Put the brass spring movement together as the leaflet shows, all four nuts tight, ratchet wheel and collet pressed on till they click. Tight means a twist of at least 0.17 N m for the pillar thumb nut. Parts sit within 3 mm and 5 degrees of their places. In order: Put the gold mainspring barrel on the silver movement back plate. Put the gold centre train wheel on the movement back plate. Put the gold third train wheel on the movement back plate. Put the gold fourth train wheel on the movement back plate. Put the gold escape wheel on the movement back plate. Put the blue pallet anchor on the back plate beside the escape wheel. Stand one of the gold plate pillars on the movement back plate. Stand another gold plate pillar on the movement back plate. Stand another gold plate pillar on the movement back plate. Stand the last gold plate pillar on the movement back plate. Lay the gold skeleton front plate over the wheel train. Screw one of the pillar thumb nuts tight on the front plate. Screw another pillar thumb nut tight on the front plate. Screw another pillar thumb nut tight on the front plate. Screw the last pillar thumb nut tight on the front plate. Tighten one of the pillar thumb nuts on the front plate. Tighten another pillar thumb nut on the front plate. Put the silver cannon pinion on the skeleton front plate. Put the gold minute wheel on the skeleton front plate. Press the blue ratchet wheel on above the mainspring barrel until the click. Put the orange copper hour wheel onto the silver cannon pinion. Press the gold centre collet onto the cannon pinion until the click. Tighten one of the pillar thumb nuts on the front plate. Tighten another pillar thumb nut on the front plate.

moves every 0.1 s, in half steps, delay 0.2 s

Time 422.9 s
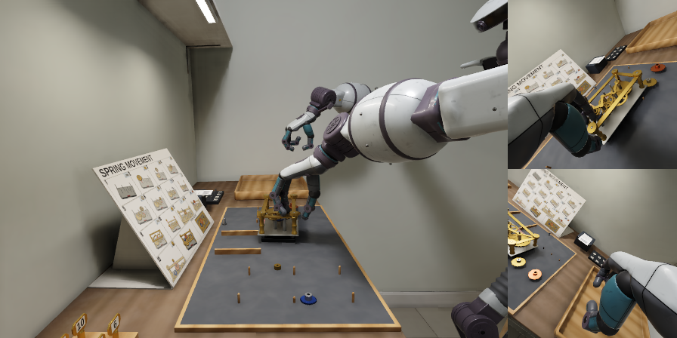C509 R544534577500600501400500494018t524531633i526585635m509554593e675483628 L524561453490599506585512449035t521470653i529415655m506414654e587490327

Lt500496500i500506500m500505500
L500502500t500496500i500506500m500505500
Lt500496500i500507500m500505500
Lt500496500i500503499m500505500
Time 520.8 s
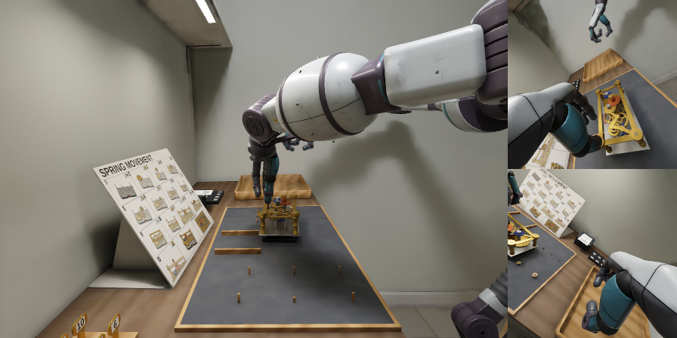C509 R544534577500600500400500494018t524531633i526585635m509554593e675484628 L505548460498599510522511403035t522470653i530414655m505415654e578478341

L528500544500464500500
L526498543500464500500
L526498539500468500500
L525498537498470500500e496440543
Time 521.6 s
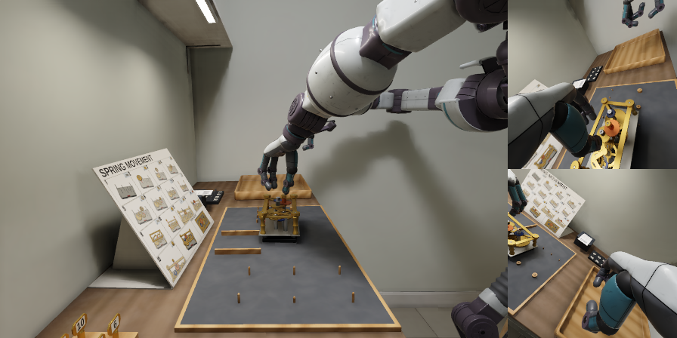C509 R544534577500600500400500494018t524531633i526585635m509554593e675484628 L516548478494600507567509427035t522470653i530414655m505415654e576451356

L526498545500462502500
L526500545498464500500
L525498545498464500500e478502562
L526498545500462502500e479498570
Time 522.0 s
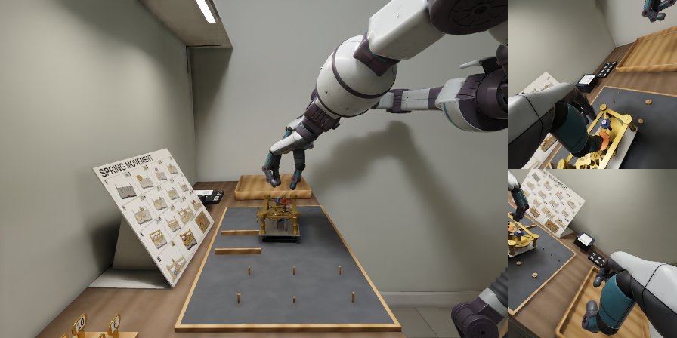C509 R544534577500600500400500494018t524531633i526585635m509554593e675484628 L521547487492600505585510448035t522470653i530414655m505415654e572454364

L526498545501462504500e481496569
L526500543500464502500e482500575
L526510541498466502500e482506575
L523526537498468502500e483514577
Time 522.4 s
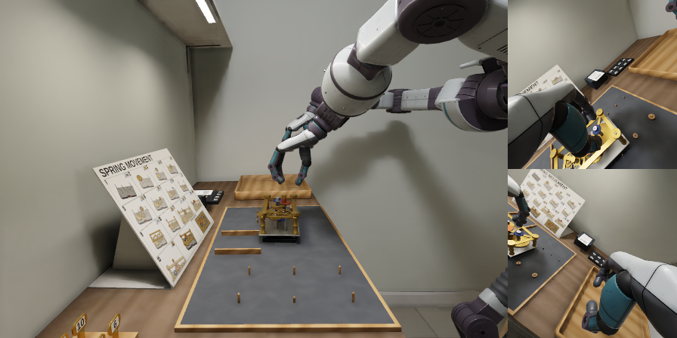C509 R544534577500600500400500494018t524531633i526585635m509554593e675484628 L527547496489599504596511473035t522470653i530414655m505415654e568453379

L516536528498478500500
L508538513498490500500
L502526502
hold
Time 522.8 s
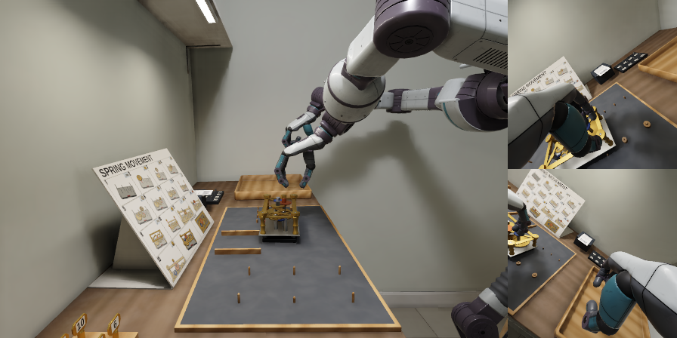C509 R544534577500600500400500494018t524531633i526585635m509554593e675483628 L530553502488599501599512489035t522470653i530414655m505415654e565457391

hold
hold
hold
hold
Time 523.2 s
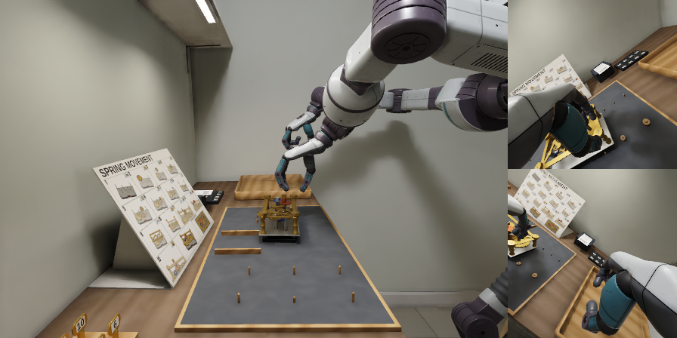C509 R544534577500600500400500494018t524531633i526585635m509554593e675483628 L530554501488599501599512489035t522470653i530414655m505415654e564458391

hold
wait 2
L500502500
L500510500
L498518500
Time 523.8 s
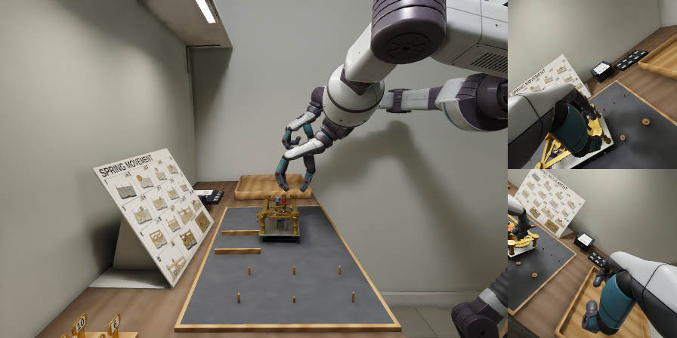C509 R544534577500600500400500494018t524531633i526585635m509554593e675483628 L530554501488599501599512489035t522470653i530414655m505415654e564458391

L498522502e497512505
L500524502502500500500e497512506
L500520500e497512505
L500514498e499510504
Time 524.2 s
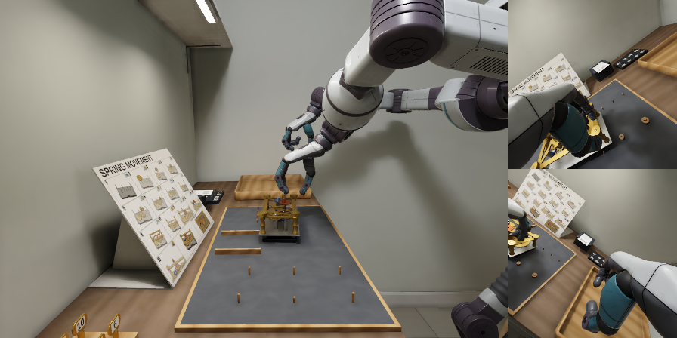C509 R544534577500600500400500494018t524531633i526585635m509554593e675483628 L530558502488599501599512489035t522470653i530414655m505415654e564461392

hold
hold
hold
hold
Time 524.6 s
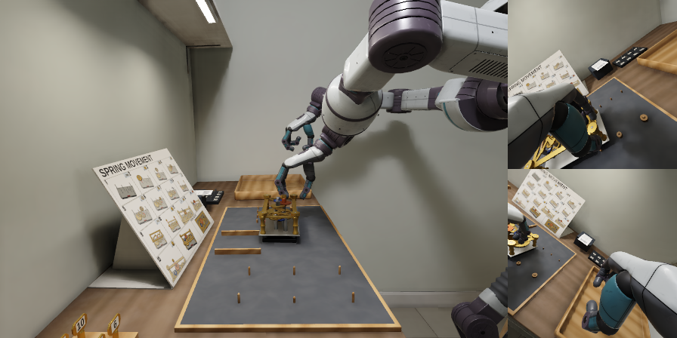C509 R544534577500600500400500494018t524531633i526585635m509554593e675483628 L530561502488599502599512489035t522470653i530414655m505415654e563462392

L500502500i500502500m500501501
Lt499496501i500505500m500504501
L500500500t499496500
Lt500496500i500506500m500506500
Lt500495500i500506500m500506500
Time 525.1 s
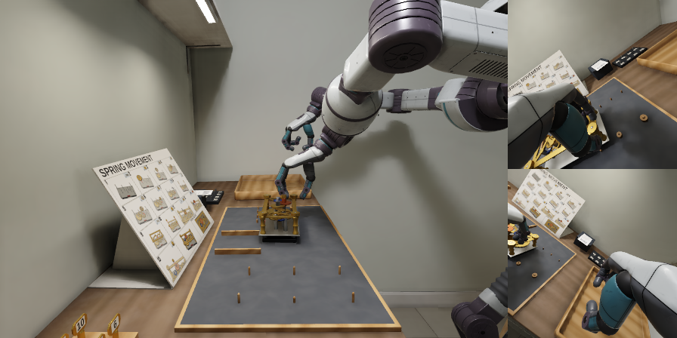C509 R544534577500600500400500494018t524531633i526585635m509554593e675483628 L530561502488599502599512489033t522469653i530415655m505416655e563462392

Li500506500m500506500
Lt500496500i500506500m500506500
Lt500495500i500502500m500506500
Lt500500499m500506499
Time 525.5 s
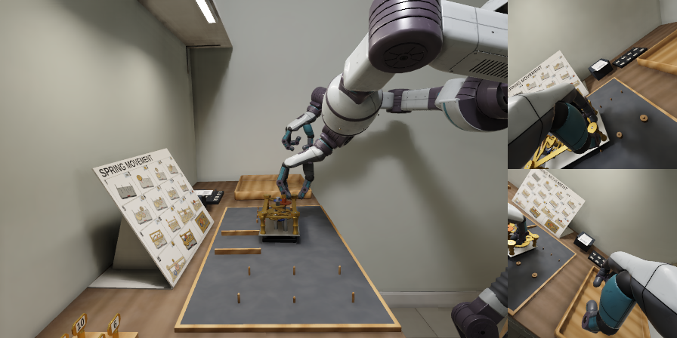C509 R544534577500600500400500494018t524531633i526585635m509554593e675483628 L530561502488599502599512489019t521463653i530422655m505424655e563462392

Lt500493498i499507498m500503498
Lt502480493i499517494m501506496
Lt503467488i499524491m501510495
Lt504464485i499526489m501511494
Lt504465486m501511495
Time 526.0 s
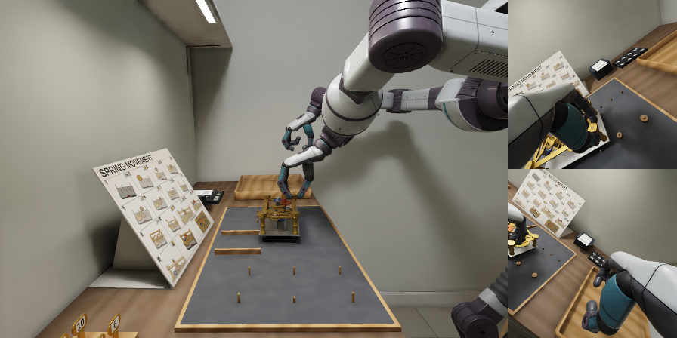C509 R544534577500600500400500494018t524531633i526585635m509554593e675483628 L530561502488599502599513489014t522460653i530425655m506428654e563462392

Lm501511495
hold
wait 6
L500502498500526500500
L502502498500548500500e507494449
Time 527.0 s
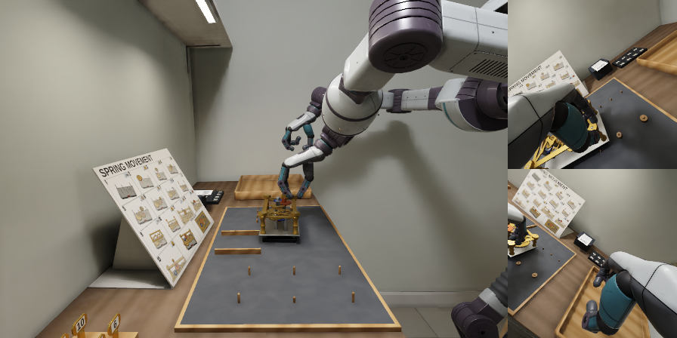C509 R544534577500600500400500494018t524531633i526585635m509554593e675483628 L530561502488599502599512489013t521460653i529424655m505428654e563462392

L502500498500538500500
hold
hold
Lt499466486i500527489m501509496
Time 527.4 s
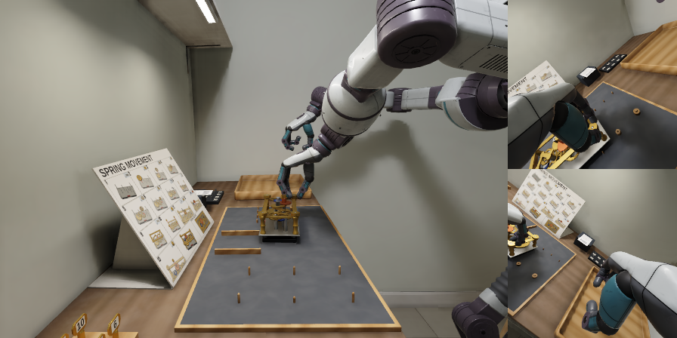C509 R544534577500600500400500494018t524531633i526585635m509554593e675483628 L530561501488599504593512466013t525459653i529424655m505429654e564461385

Lt499474491i500521493m501507497
Lt499491498i501507498m500503499
Lt501500500i501500500m500500499
Lt500501500
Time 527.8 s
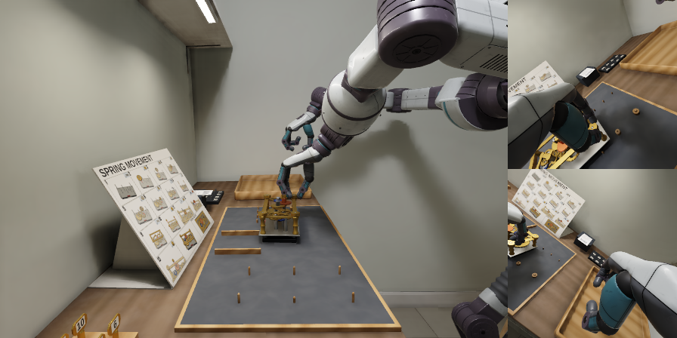C509 R544534577500600500400500494018t524531633i526585635m509554593e675483628 L530561501488599504593512466014t525460653i528423655m505429654e565461385

Li500500499m500499500
Lt500501500i500500499m500499500
Lt500503500i500498500m500497500
Lt499507500i500494500m501491500
L500500500t497509500i500491500m501486500
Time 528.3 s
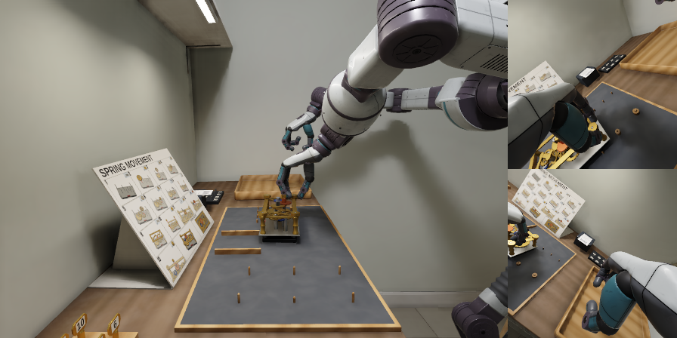C509 R544534577500600500400500494018t524531633i526585635m509554593e675483628 L530561501488599504593512466018t525462653i529421655m505426654e565461385

Lt497505500i501495499m501487500
Li501499500m500495500
Lm500501500
Lt499500500i500501500
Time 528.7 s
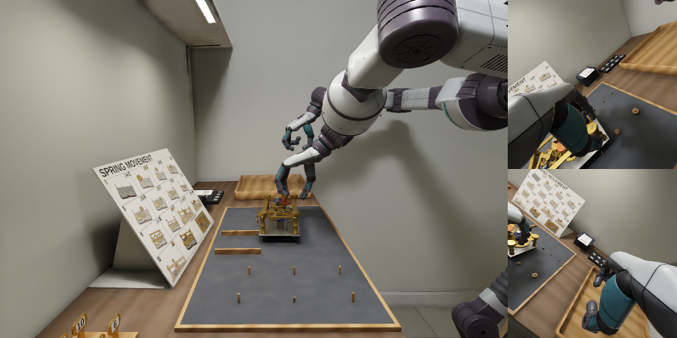C509 R544534577500600500400500494018t524531633i526585635m509554593e675483628 L530561502488599504593512466036t523470653i529414654m506413654e565461385

hold
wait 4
L500486500m500499500
L500470500
L496456501500492498500e507470505
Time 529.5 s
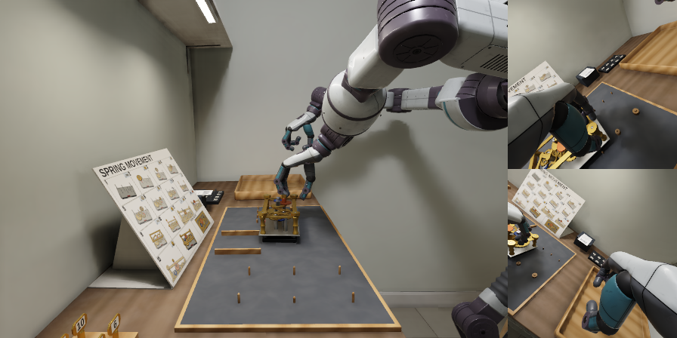C509 R544534577500600500400500494018t524531633i526585635m509554593e675483628 L530560501488599504593512466034t522470653i530415654m506415654e565461384

L492452501500482498500e506468513
L486466504500472498500e502478526
L482486504500466498500e497490539
L482500503499462496500e494504543
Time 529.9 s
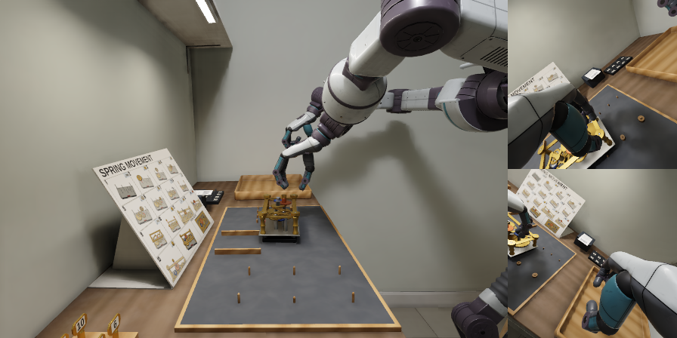C509 R544534577500600500400500494018t524531633i526585635m509554593e675483628 L529551502489599504597511478035t522470653i530415654m506414654e566455387

L480500505499460496500e494504545
L480498503500460498500e495506549
L484500504498462498500e497504547
L484500504498462498500e497504551
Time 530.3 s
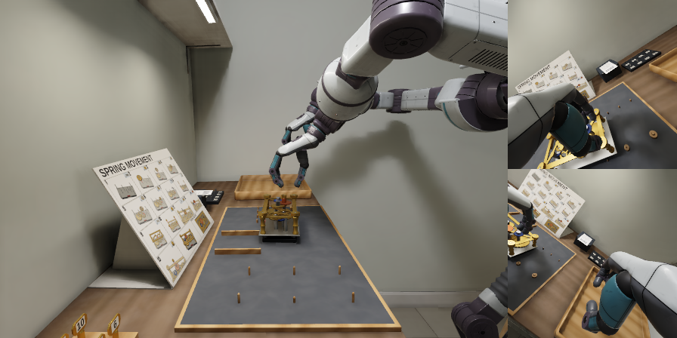C509 R544534577500600500400500494018t524531633i526585635m509554593e675483628 L525550502491600501599509507035t522470653i530415654m506414654e565456395

L482498503498462498500
L480496505498462500500
L482504503498462500500
L482500504498462500500
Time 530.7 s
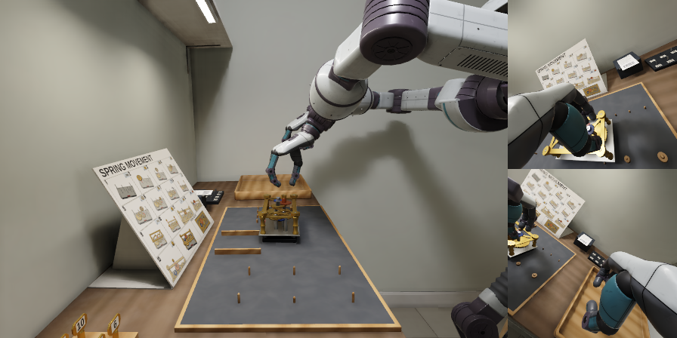C509 R544534577500600500400500494018t524531633i526585635m509554593e675484628 L521550503493600499594507534035t522470653i530415654m506414654e564458405

L482498504498462498500e501510548
L482498503496462499500e503508550
L482500503496462501500e501518548
L482502504496462501500e496550541
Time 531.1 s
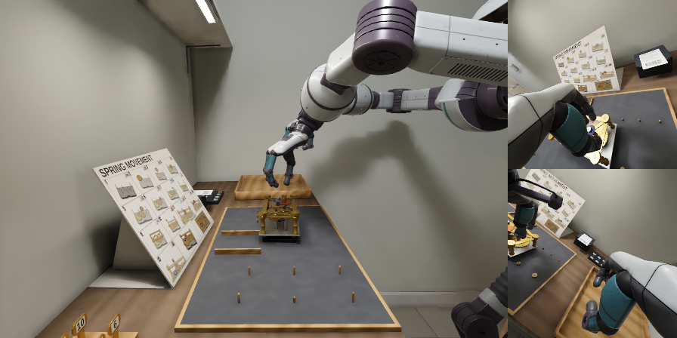C509 R544534577500600500400500494018t524531633i526585635m509554593e675483628 L517550503495600496580507560035t522470653i530415654m506414654e564461415

L480496505498462502500e492570531
L482502503498462500500e494578529
L482504501496462501500e499576533
L482500503496462503500e504554540
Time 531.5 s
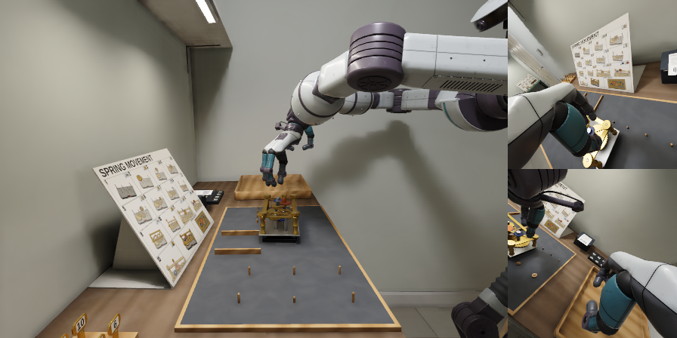C509 R544534577500600500400500494018t524531633i526585635m509554593e675484628 L514550504496600493560507580035t522470653i530415654m506414654e563474422

L482500504496462503500e509528549
L482500504496462503500e512502559
L482500503496462503500e517482560
L482504503496464503500e519482562
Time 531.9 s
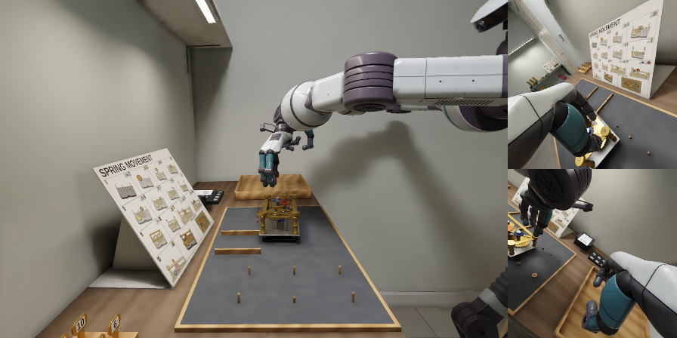C509 R544534577500600500400500494018t524531633i526585635m509554593e675483628 L510550504498600491534510594035t522470653i530415654m506414654e564481432

L484508502496468503500e519492560
L492520503498480502500e512508539
L496528503500492502500e503522518
L498520498500498500500
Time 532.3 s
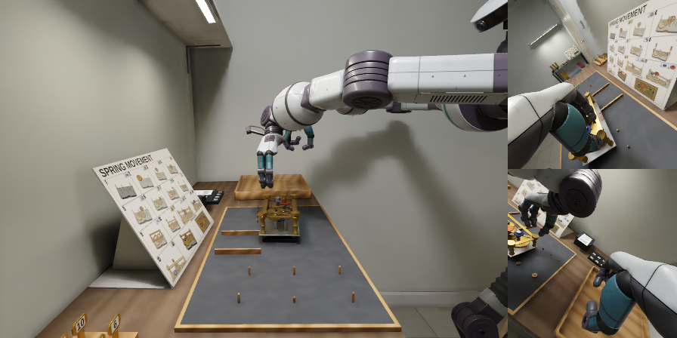C509 R544534577500600500400500494018t524531633i526585635m509554593e675483628 L507552505499599488512512599035t522470653i530415654m506414654e568479443

L500508498
hold
hold
hold
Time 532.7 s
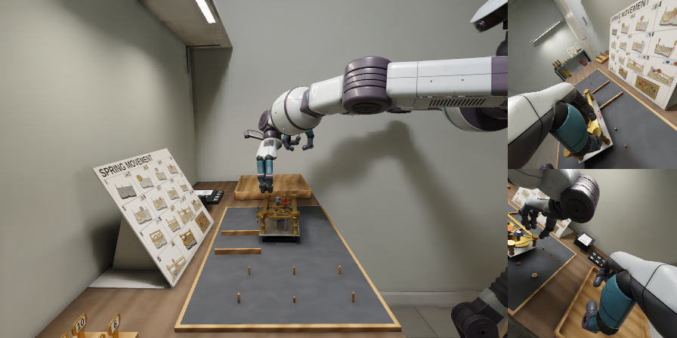C509 R544534577500600500400500494018t524531633i526585635m509554593e675483628 L507554504499599488511512599035t522470653i530415654m506414654e568482444

hold
hold
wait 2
L502508500
L502518500
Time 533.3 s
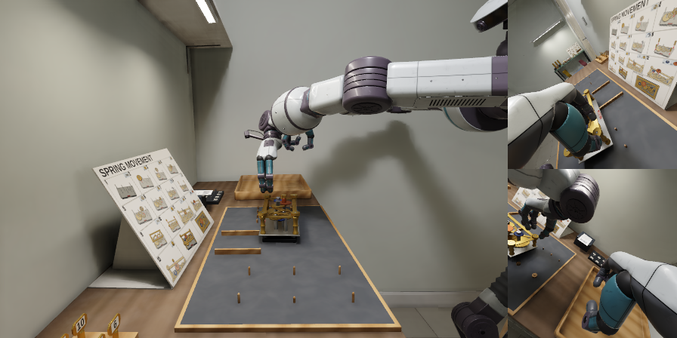C509 R544534577500600500400500494018t524531633i526585635m509554593e675483628 L507554505499599488511512599035t522470653i530415654m506414654e568482444

L502524500
L500524502
L500520500e498524502
L500514500
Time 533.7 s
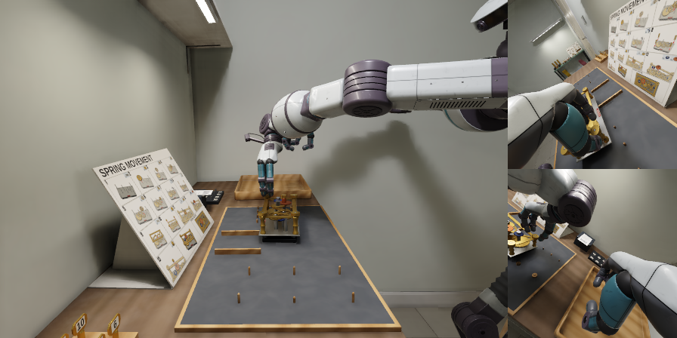C509 R544534577500600500400500494018t524531633i526585635m509554593e675483628 L507559505499599488511512599035t522470653i530415654m506414654e568484444

hold
hold
hold
hold
Lt500497500i500503500m500503500
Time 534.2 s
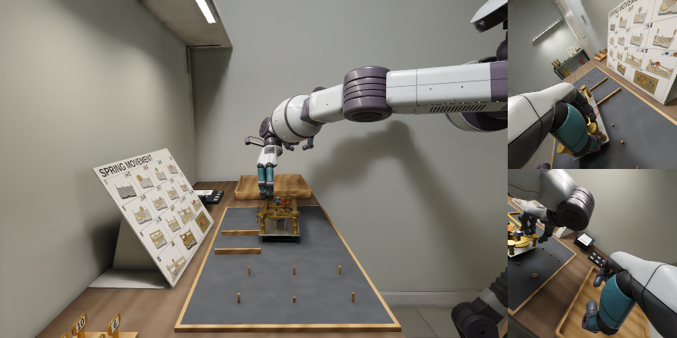C509 R544534577500600500400500494018t524531633i526585635m509554593e675483628 L507561505499599488511512599035t522470653i530415654m506414654e568487444

Lt500495500i500505500m500504500
Lm500504500
Lt500496500i500505500m500504500
Lt500496500i500505500m500504500
Li500505500m500504500
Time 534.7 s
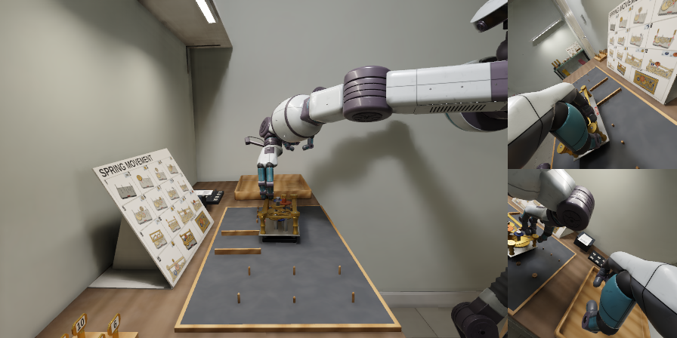C509 R544534577500600500400500494018t524531633i526585635m509554593e675483628 L507561505499599488511512599025t522465653i530420655m506418654e568487444

Lt499496500i500505500m500504500
Lt499501500i500501500m500504500
Lm500504501
Lm500504500
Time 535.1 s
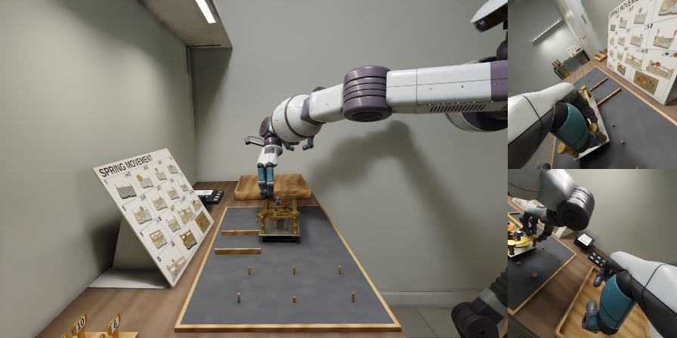C509 R544534577500600500400500494018t524531633i526585635m509554593e675483628 L507560505499599488511512599019t522463654i530423655m506423654e568487444

Lm500505500
Lm500506500
Lt501492498i500506498m500502499
L500504502t502478493i500515495m500506496
Lt504466487i499522491m501510494
Lt504465486i499524490m501512494
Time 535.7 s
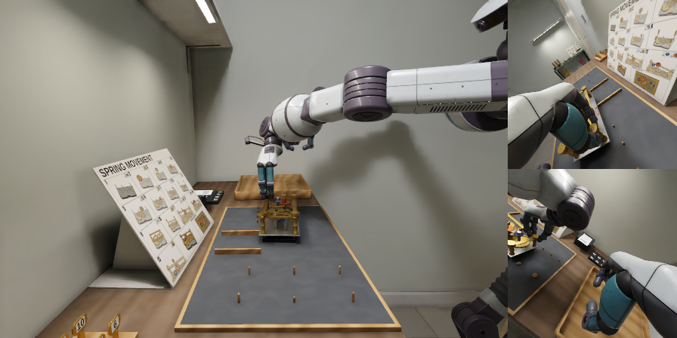C509 R544534577500600500400500494018t524531633i526585635m509554593e675483628 L507560504499599488511512599018t521464653i530423655m506427655e568487444

hold
Lt503467487
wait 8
L504504499500526500500e487510467
L504504501500550500500e479518438
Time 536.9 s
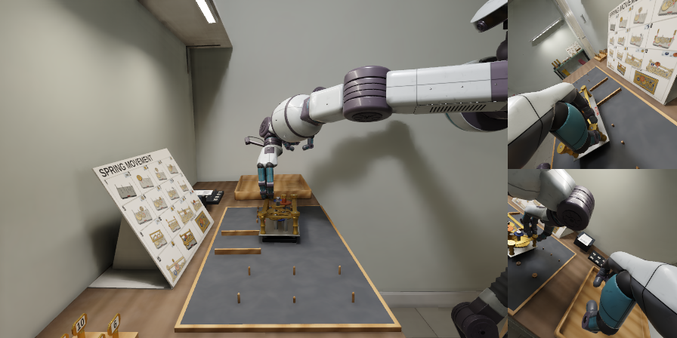C509 R544534577500600500400500494018t524531633i526585635m509554593e675483628 L507560505499599488511512599014t522460652i529425654m506427654e568487444

L504502499500538500500
hold
Lt497468487m501509496
hold
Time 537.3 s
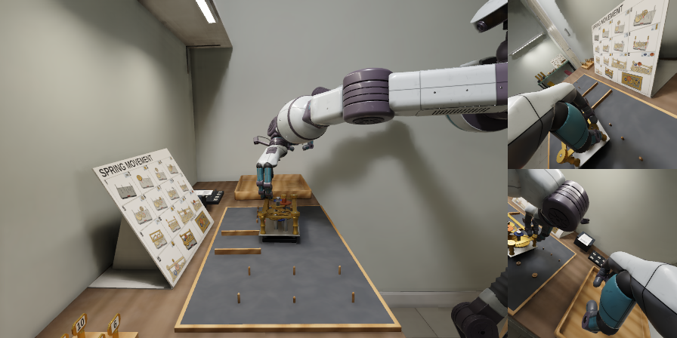C509 R544534577500600500400500494018t524531633i526585635m509554593e675484628 L507561505496599489534512593012t526460652i529425654m506429653e565488435

L500502500500504500500e499506494
L502502500500514500500e496514482
L502502500500520500500e494518473
L502502500500516500500t495468487
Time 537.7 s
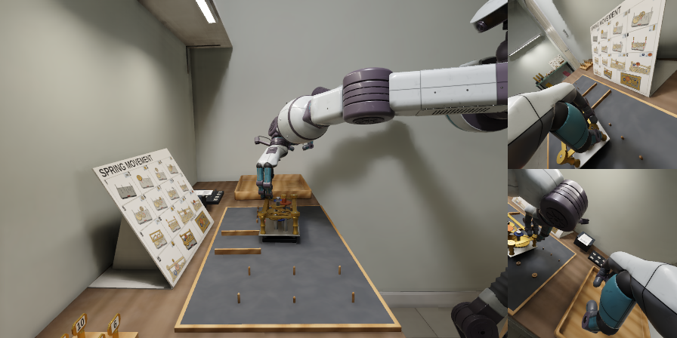C509 R544534577500600500400500494018t524531633i526585635m509554593e675483628 L507560505496599489536512593012t526459652i529424654m506429653e565490433

hold
hold
L500502500498508500500
L500502500500516500500
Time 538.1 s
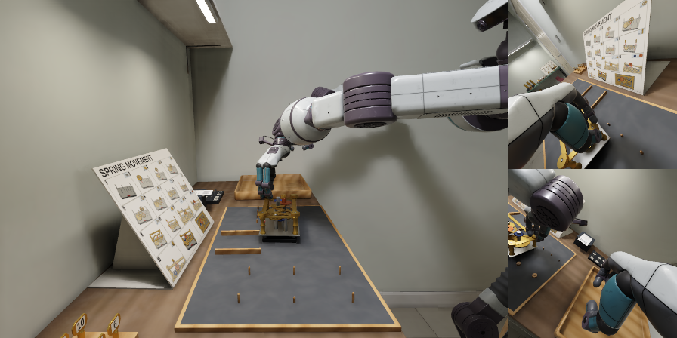C509 R544534577500600500400500494018t524531633i526585635m509554593e675483628 L508561505495599489543512589013t526459652i529424654m506429653e564491431

L500502500500512500500
hold
Lt495469487i500526489
hold
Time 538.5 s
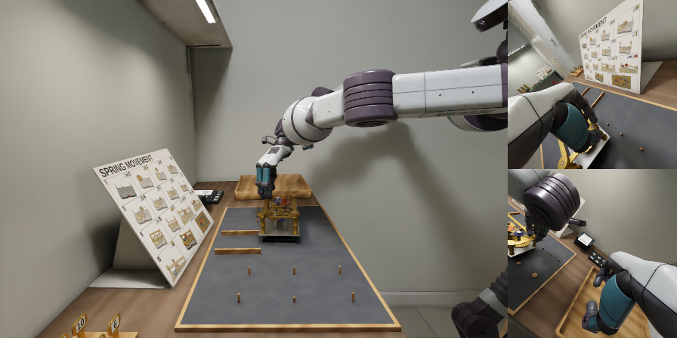C509 R545534577500600500400500494018t524531633i526585635m509554593e675483628 L508561505494599489549512586012t524459652i529423654m506430653e564490429

Lt496476491i500520493m500506497
Lt500492498i498506498m500502499
Lt502501500i499499500m500499500
Li499499500
Lt501501500i499500500
